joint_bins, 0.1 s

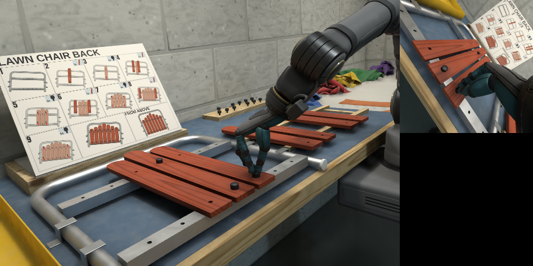R joints -95 26 -11 81 -34 63 83, 185 493 60, 1 0 -100, 96 27 1, 0, tips 13 32 105, 20 42 105, 6 45 105. Torso joints 425. Base. Camera -168 924 289, 73 -63 -27, -67 -73 -10

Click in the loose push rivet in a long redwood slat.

129 126 129 122 130 134 123 0 129 131 127 128 126 128 128 126 127 128 128 128 128
